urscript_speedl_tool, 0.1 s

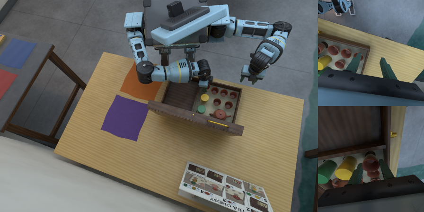R 167 1153 556, 18 98 -6, 28 0 96, 47. L 391 1077 542, 0 100 -1, 96 0 -27, 55. Base. Camera 1222, -11 93 35, 99 11 0

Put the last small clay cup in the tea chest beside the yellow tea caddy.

speedl(in_tool([0.003, -0.001, 0.021, 0.00, 0.00, 0.00]), a=5) # right
rq_move(153) # right
speedl(in_tool([0.000, 0.000, 0.000, 0.00, 0.00, 0.00]), a=5) # left
rq_move(128) # left
set_base([0.000, 0.000, 0.00])
